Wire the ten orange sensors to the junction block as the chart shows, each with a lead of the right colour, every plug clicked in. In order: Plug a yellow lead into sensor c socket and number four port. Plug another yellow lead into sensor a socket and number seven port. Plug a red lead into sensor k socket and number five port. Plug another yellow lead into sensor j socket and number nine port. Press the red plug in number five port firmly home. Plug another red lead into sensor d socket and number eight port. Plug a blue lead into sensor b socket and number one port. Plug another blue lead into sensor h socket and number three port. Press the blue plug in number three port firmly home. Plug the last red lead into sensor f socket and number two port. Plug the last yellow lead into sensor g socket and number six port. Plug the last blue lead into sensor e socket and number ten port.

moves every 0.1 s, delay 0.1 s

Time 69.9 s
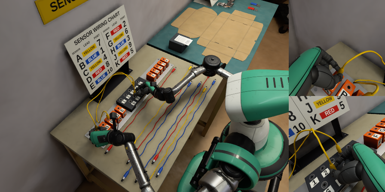C551 R488724435420560499498499600000t518537624i516557626m506545563r490543555l478542550e591697463 L442720372474565572593496537000t515463623i516442625m506455563r490457556l478458551e521697273

R497513499t500530486 L498513502
R497513499 L498514502
R497511500 L498515502
R497512500 L499512502
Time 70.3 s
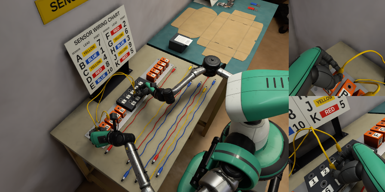C551 R487725435420560499498498600000t519537624i516557626m506545563r490543555l478542550e591697463 L442722372474565572593496537000t516463623i516442625m506455563r490457556l478458551e521697273

R497513500t498530486i505471485 L498513502t501473488i506529485
R497514500e498498498 L498514502
R497515500t500530486i505470484e498495498
R497516500e498495498 L498513503
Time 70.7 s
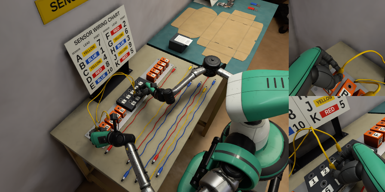C551 R488726435420560499498498600000t519537624i517557625m506545563r490543555l478542550e591696462 L443722371474564572593497537000t516463623i516442625m506455563r490457556l478458551e521697273

Re498499499 L498509503
R496514500 L498504503
R496509500 L498500503e499496501
R496504500 L498497503
